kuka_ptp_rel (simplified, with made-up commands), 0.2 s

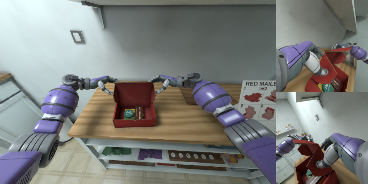R joints 71 35 -33 67 116 -67 -10, 578 -109 183, -31 82 -48, 86 46 21, 53, tips 14 13 124, 21 80 125, 4 81 125, -12 81 121. L joints 67 22 -12 65 96 -80 -8, 581 100 182, -34 -81 -49, -85 48 -22, 52, tips 15 -13 124, 21 -80 125, 4 -80 125, -13 -81 122. Torso joints 462. Base. Head -3 39. Camera 158 -4 500, 78 -4 -63, -5 -100 0

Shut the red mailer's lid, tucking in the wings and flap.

R: PTP_REL {A1 -3.93, A2 1.61, A3 1.26, A4 6.32, A5 -0.65, A6 3.48, A7 -0.68}
R: GRIP(51.3)
L: PTP_REL {A1 -4.25, A2 0.46, A3 1.24, A4 6.41, A5 0.02, A6 1.93, A7 -1.04}
L: GRIP(51.4)
